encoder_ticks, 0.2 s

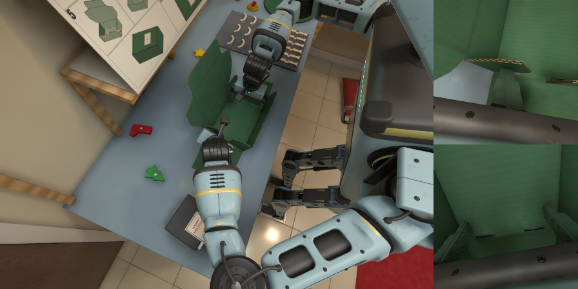R joints 104 28 -102 109 -104 78 -5, 419 -86 15, 0 0 -100, 100 -1 0, 108. L joints 100 52 -100 113 -102 36 -37, 475 117 43, 22 -59 -77, -95 6 -32, 0. Torso joints 423. Base. Camera 369 444 726, 12 -40 -91, -93 -38 5
3236,2364,893,3292,860,2933,1986,108,3190,2634,915,3339,882,2455,1624,0,423,0,0,2048

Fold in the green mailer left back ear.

3219,2361,878,3281,833,2915,1987,108,3172,2586,920,3309,876,2427,1631,0,422,0,0,2048
